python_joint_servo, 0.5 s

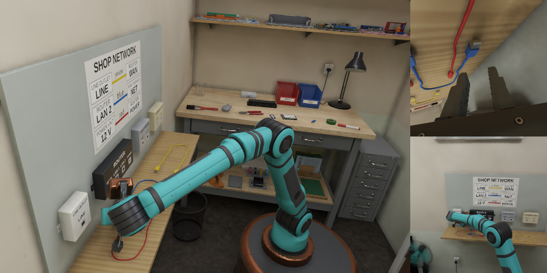R joints -46 25 77 -50 91 116, 744 467 57, 45 -64 -62, 86 49 12, 27. Camera 411 1151 713, 9 -89 -44, -99 -13 7
arm.servo_j([-0.809, 0.443, 1.351, -0.879, 1.583, 2.022])
arm.gripper.move(0.027)

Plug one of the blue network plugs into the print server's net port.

arm.servo_j([-0.787, 0.269, 1.602, -0.965, 1.096, 1.654])
